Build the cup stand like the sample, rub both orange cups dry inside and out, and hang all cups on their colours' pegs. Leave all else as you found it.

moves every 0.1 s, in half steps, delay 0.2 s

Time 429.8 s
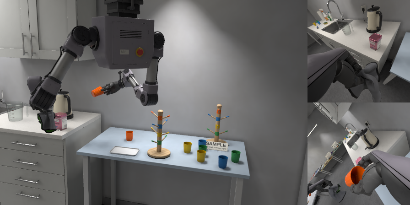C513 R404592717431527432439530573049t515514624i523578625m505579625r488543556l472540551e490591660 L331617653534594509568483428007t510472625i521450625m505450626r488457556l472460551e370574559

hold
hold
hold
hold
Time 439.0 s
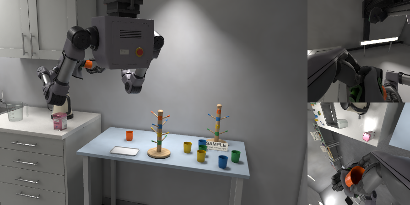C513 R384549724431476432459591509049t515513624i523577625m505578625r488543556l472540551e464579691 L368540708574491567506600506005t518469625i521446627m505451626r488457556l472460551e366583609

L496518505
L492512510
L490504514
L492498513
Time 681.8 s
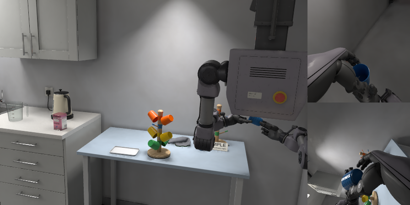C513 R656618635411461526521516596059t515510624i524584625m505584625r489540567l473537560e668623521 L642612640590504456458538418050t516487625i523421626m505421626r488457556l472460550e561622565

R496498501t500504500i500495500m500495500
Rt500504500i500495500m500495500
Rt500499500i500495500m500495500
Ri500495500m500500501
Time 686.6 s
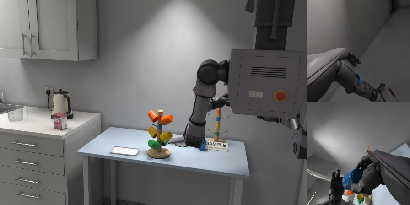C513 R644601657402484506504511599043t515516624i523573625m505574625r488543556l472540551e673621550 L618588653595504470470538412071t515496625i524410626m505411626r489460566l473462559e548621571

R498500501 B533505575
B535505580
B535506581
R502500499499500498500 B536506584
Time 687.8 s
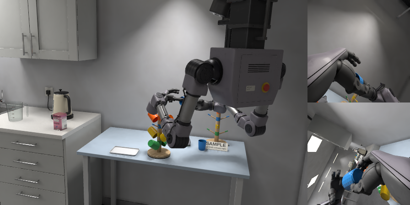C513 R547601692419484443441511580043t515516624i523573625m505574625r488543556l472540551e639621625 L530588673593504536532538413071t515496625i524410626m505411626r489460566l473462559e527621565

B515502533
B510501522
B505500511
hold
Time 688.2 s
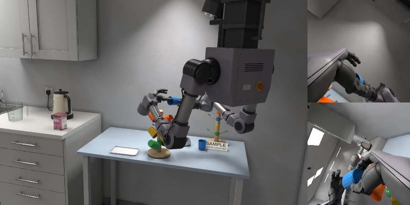C513 R534601691424484436435511575043t515516624i523573625m505574625r488543556l472540551e629621634 L518588671590504543539538416071t515496625i524410626m505411626r489460566l473462559e524621563

hold
hold
hold
R499500506502500499500
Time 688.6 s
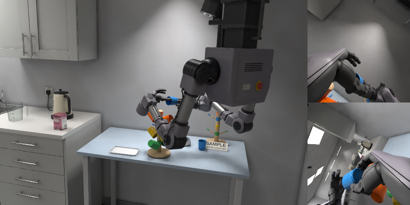C513 R534601691425484436434512575043t515516624i523573625m505574625r488543556l472540551e629621634 L518588671590504544539538416071t515496625i524410626m505411626r489460566l473462559e524621563

R494504528510498489500
R490512554519498478500
R487522583530496469500
R488538596535494463500
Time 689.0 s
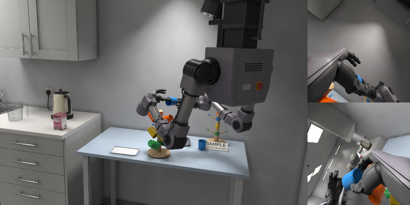C513 R533603697424494435435512575043t515516624i523573625m505574625r488543556l472540551e627619640 L518588671590504544539538416071t515496625i524410626m505411626r489460566l473462559e524621563

R496556596535492458500
R503572586534492457500
R514578565530490462500
R517574544524490468500
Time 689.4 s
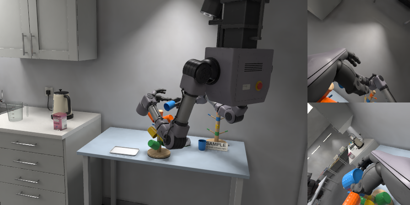C513 R532615716432531434434512574043t515516624i523573625m505574625r488543556l472540551e620610658 L518588671590504544539538416071t515496625i524410626m505411626r489460566l473462559e524621563

R515560523515492476500
R509540511511496483500
R505520504
hold
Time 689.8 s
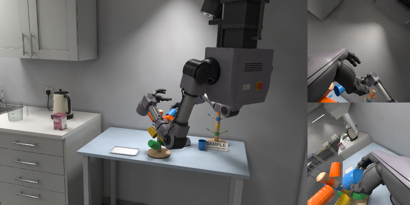C513 R535628722443550435431515571043t515516624i523573625m505574625r488543556l472540551e616606663 L518588671590504544539538416071t515496625i524410626m505411626r489460566l473462559e524621563

R500502500502500499500
R500500500
hold
hold
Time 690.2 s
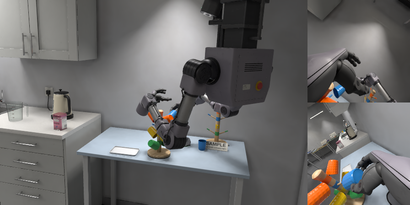C513 R535629722444552436432514571043t515516624i523573625m505574625r488543556l472540551e616606663 L518588671590504544539538416071t515496625i524410626m505411626r489460566l473462559e524621563

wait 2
R493506493
R486514483
R478520474499502503500
R476522470
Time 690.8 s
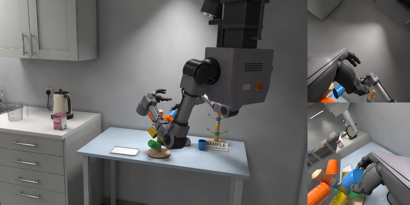C513 R534631721444552436432515571043t515516624i523573625m505574625r488543556l472540551e615606662 L518588671590504544539538416071t515496625i524410626m505411626r489460566l473462559e524621563

R472524468
R471526466
R473526470
R478524474
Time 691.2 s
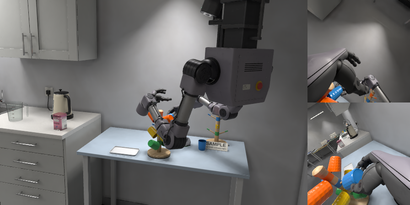C513 R529635714443551436432514572043t515516624i523573625m505574625r488543556l472540551e612609656 L518588671590504544539538416071t515496625i524410626m505411626r489460566l473462559e524621563

R482520480t502514498m500494499
R486516485
R491510489
R496506493
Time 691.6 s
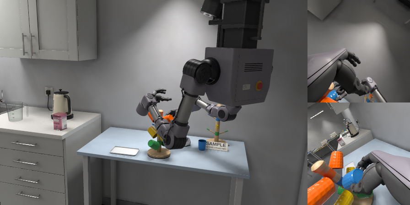C513 R525640710443551436432514572043t515516624i523573625m505574625r488543556l472540551e609610652 L518588671590504544539538416071t515496625i524410626m505411626r489460566l473462559e524621563

R499504498
hold
hold
hold
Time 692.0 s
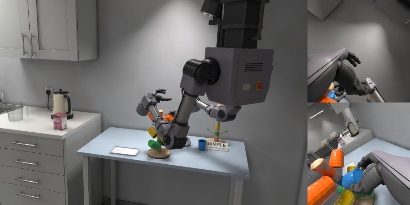C513 R524641709443551436432514572043t516516624i523574625m505574625r488543556l472540551e609610651 L518588671590504544539538416071t515496625i524410626m505411626r489460566l473462559e524621563

hold
Rt501510499i500495499m500495499
Rt500503500i500498500m500498500
Rt500499500i500501500m500501500
hold
Ri500501500m500501500
Rt500499500i500501500m500501500
Rt500497500i500503500m500503500
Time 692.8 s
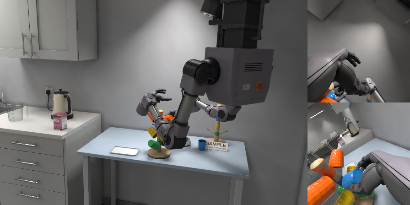C513 R524641709443551436432514572046t515514624i523575626m505575626r488543556l472540551e609610651 L518588671590504544539538416071t515496625i524410626m505411626r489460566l473462559e524621563

Rt500493500i501508500m500508500r500499503l500499502
Rt500491500i501511500m500511500r500498506l500498505
Rt500490500i501512500m500512500r500497507l501498506
Ri501509500m500509500r500499506l500499505
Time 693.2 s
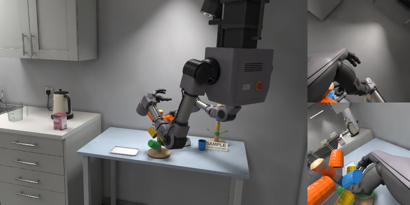C513 R524641709443551436432514572055t515510624i523580626m505580626r488542557l472539552e609610651 L518588671590504544539538416071t515496625i524410626m505411626r489460566l473462559e524621563

Rr500500504l500500504
Rt500499500r500500503
hold
R501498502 L501502497499500498500
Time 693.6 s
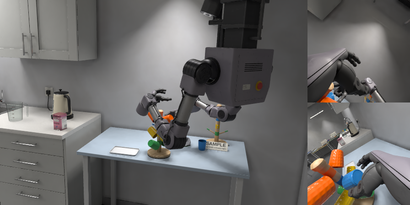C513 R524641709443551436432514572074t515502624i524591626m505591626r489540564l473538558e609610651 L518588671590504544539538416071t515496625i524410626m505411626r489460566l473462559e524621563

R512492511 L507516478493502493500
R524484522503500498500 L513536458487504487500
R544488527508500495500 L520556442477506479500
R557494525515500490500 L522570435471508474500
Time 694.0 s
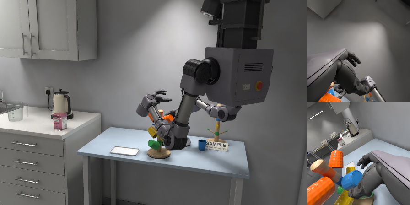C513 R527639712443552437432514572074t515502624i525591626m505591626r489540566l473538559e610610653 L519591667590502543540532414071t515496625i524410626m505411626r489460566l473462559e525621557

R575510520525500484500 L523586437468510469500
R590524513535498477500 L521600441464510464500
R601538506541498471500 L519608452463510462500
R605548501543496467500 L520610461464508464500
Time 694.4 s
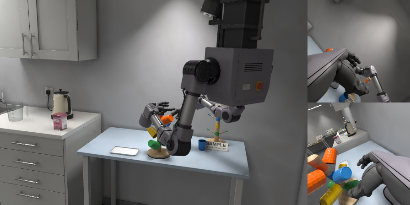C513 R542641716450568447433508574074t515502624i525591626m505591626r489540566l473538559e619613652 L524608654592490538538503408071t515496625i524410626m505411626r489460566l473462559e529621541

R606554498545494466500 L525612469464508464500
R606558498544492464500 L535610473464508464500
R603558497541492464500 L539594479470508469500
R600560497541490464500 L538580482475506473500
